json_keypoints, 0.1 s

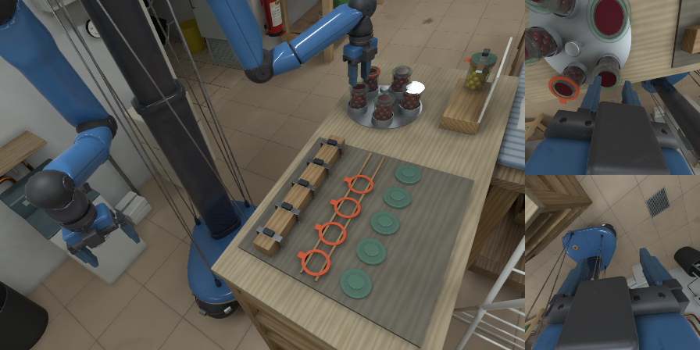R 315 -288 135, 0 0 -100, 0 -100 0, 94. L 205 574 141, 0 0 -100, -1 -100 0, 40. Base. Camera 871 -74 719, -65 23 -73, 51 84 -19
{"right": {"points": [314.9, -287.7, 254.7, 315.1, -230.8, 134.7, 315.0, -344.8, 134.7]}, "left": {"points": [205.5, 573.8, 260.9, 204.9, 544.5, 140.7, 205.4, 604.2, 141.0]}, "base": [0.0, 0.0, 0.000]}

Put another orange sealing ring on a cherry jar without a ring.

{"right": {"points": [314.7, -287.7, 254.8, 315.0, -230.6, 134.8, 314.9, -344.6, 134.8]}, "left": {"points": [241.9, 533.0, 254.2, 243.9, 502.8, 134.3, 239.9, 562.3, 134.1]}, "base": [-0.1, 0.2, 0.000]}
